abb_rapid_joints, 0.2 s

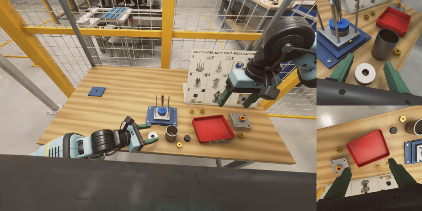R joints 112 55 -86 118 -82 97 -116, 406 -244 242, 0 0 -100, 0 100 0, 76. L joints 40 48 -63 129 -152 35 17, 366 46 61, 44 -74 -50, -86 -51 0, 63. Torso joints 483. Base. Camera 133 4 558, 62 3 -78, 6 -100 0
T_ROB_R: MoveAbsJ [112.0,54.6,-85.6,118.3,-82.0,96.5,-115.7], vmax, fine, tool0;
T_ROB_R: g_MoveTo 76.1;
T_ROB_L: MoveAbsJ [39.6,47.8,-62.7,129.0,-152.1,34.9,16.8], vmax, fine, tool0;
T_ROB_L: g_MoveTo 62.5;
Set_torso [482.9];
Set_base [0.0,0.0,0.0];

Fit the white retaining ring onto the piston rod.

T_ROB_R: MoveAbsJ [112.1,54.6,-85.5,118.3,-82.0,96.6,-115.6], vmax, fine, tool0;
T_ROB_L: MoveAbsJ [38.0,47.2,-62.6,127.1,-152.7,33.1,15.4], vmax, fine, tool0;
